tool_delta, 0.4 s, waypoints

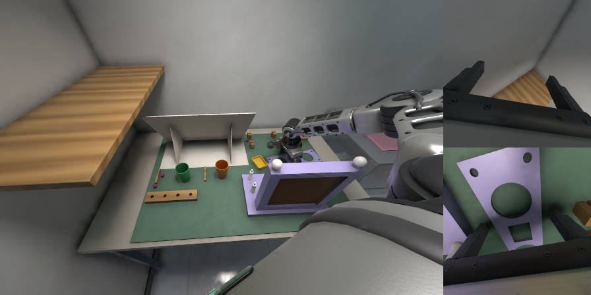R 323 553 456, 25 97 6, -22 0 97, 110. L -364 -229 283, -64 45 62, 70 0 72, 110. Base. Head -29 46. Camera 576, 0 72 70, 100 0 0

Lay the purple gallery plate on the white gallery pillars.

R500500500500500500461 B500500500
